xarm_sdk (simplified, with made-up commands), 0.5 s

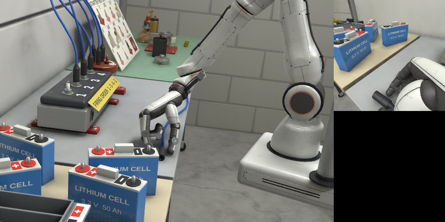R 413 244 20, -40 43 -81, 73 68 0, 16, tips 23 40 177, 22 94 178, 9 62 105, -14 57 94, -30 55 85. Base. Camera -115 1384 592, 39 -86 -34, -89 -44 9
arm.set_servo_cartesian([413.0, 243.7, 20.3, 180.0, -36.0, 133.0])
arm.set_gripper_position(103)
arm.move_thumb(22.6, 40.0, 177.1)
arm.move_index(21.9, 93.9, 178.1)
arm.move_middle(8.8, 61.7, 105.1)
arm.move_ring(-13.9, 57.2, 93.9)
arm.move_little(-30.1, 55.2, 84.6)
base.move(0.0, 0.0, 0.0)

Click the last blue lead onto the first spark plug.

arm.set_servo_cartesian([413.9, 245.3, 19.7, 179.8, -36.0, 133.2])
arm.set_gripper_position(0)
arm.move_thumb(21.1, 49.8, 176.1)
arm.move_index(22.2, 84.6, 178.2)
arm.move_middle(8.3, 61.5, 105.0)
arm.move_ring(-13.9, 57.2, 93.6)
arm.move_little(-29.7, 55.3, 84.4)
base.move(-0.1, 0.0, 0.0)
